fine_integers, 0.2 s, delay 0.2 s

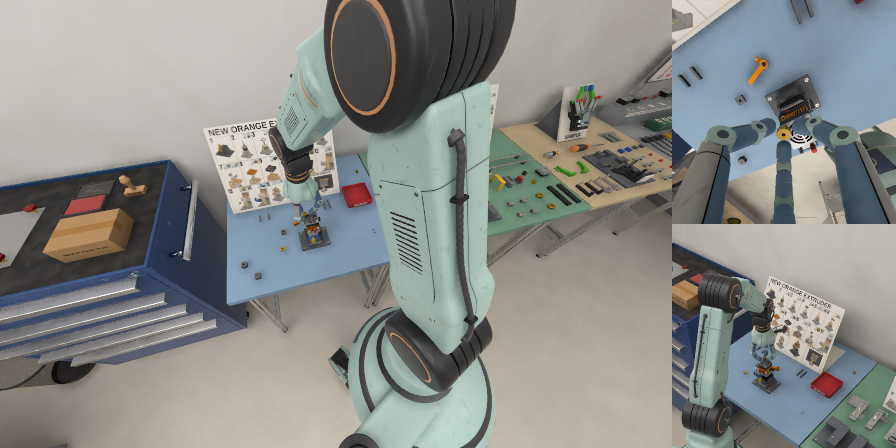R 416 -30 138, 0 0 -100, -99 -15 0, 22, tips 0 -19 146, 17 10 146, -17 10 147. Base. Camera 28 164 678, 45 -36 -82, -63 -77 0
41592,-3007,13798,23838,-20461,73,2218,0,-1885,14627,1662,966,14626,-1665,956,14671,0,0,0

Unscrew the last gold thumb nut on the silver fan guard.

41591,-3005,13792,23854,-20441,73,1295,0,-1485,14627,1262,766,14626,-1165,657,14671,-11,10,0
